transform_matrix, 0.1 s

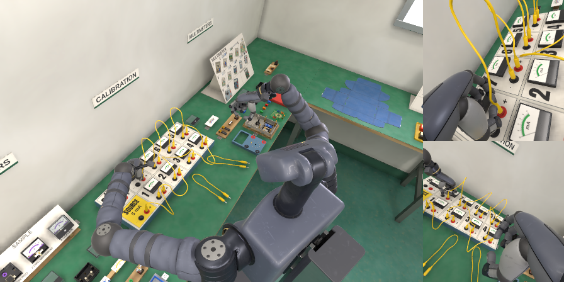R 467 -245 373, -7 19 -98, 93 37 0, 14, tips 17 26 106, 17 67 108, 6 43 74, -10 40 66, -21 39 60. L 647 136 73, -9 -23 -97, -91 42 -2, 0, tips 17 -36 104, 21 -53 106, 6 -45 63, -10 -42 56, -22 -42 51. Base. Camera -99 463 1178, 48 -48 -73, -63 -77 9
right matrix: -0.367 0.927 -0.072 0.467 0.908 0.374 0.190 -0.245 0.203 0.005 -0.979 0.373; gripper: 0.014; thumb: 0.017 0.026 0.106; index: 0.017 0.067 0.108; middle: 0.006 0.043 0.074; ring: -0.010 0.040 0.066; little: -0.021 0.039 0.060
left matrix: -0.410 -0.908 -0.087 0.647 -0.878 0.419 -0.231 0.136 0.246 -0.019 -0.969 0.073; gripper: 0.000; thumb: 0.017 -0.036 0.104; index: 0.021 -0.053 0.106; middle: 0.006 -0.045 0.063; ring: -0.010 -0.042 0.056; little: -0.022 -0.042 0.051
base: 0.000 0.000 0.000

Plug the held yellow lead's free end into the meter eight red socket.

right matrix: -0.366 0.927 -0.076 0.472 0.908 0.374 0.190 -0.245 0.205 0.001 -0.979 0.372; thumb: 0.017 0.026 0.107
left matrix: -0.409 -0.906 -0.108 0.643 -0.879 0.422 -0.222 0.135 0.247 0.004 -0.969 0.049; thumb: 0.019 -0.045 0.102; index: 0.021 -0.044 0.103; middle: 0.006 -0.045 0.062; ring: -0.010 -0.042 0.057; little: -0.022 -0.041 0.051
